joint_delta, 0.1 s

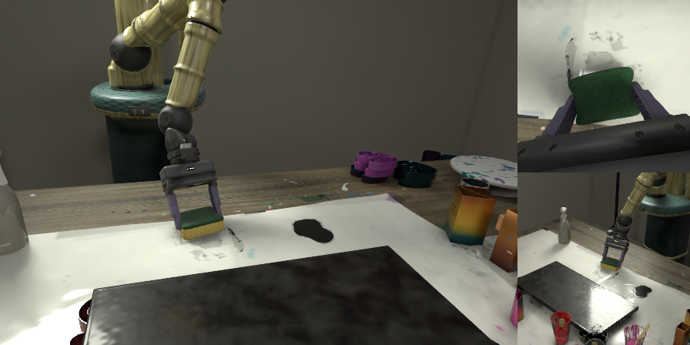R joints -45 60 -26 120 153 35 40, 545 214 23, 51 23 -83, 42 -91 0, 79. Torso joints 678. Camera 1209 250 402, -92 12 -38, 12 99 4

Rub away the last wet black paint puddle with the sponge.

R455509484474491473553499
